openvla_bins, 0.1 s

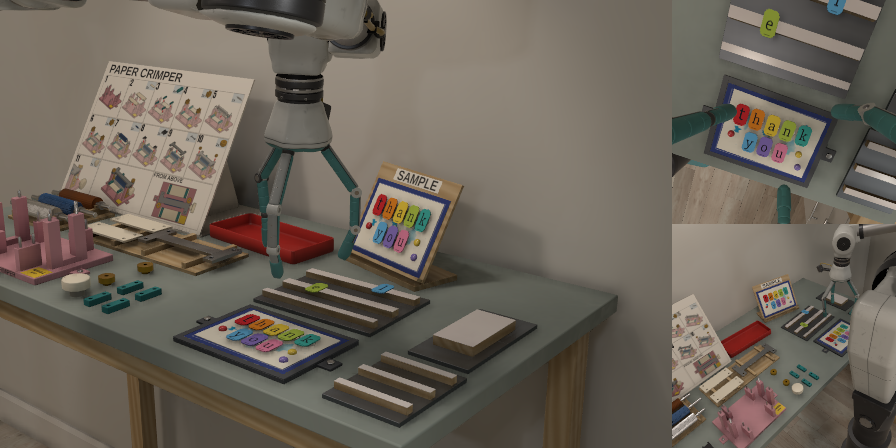R -51 38 1212, -3 94 33, 64 27 -72, 109, tips 0 -61 199, 53 31 200, -53 30 200. Base. Camera 510, 0 -96 -29

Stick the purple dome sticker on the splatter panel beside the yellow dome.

129 127 128 128 128 128 160 128 128 128 128 128 128 128 128 128 128 128 128
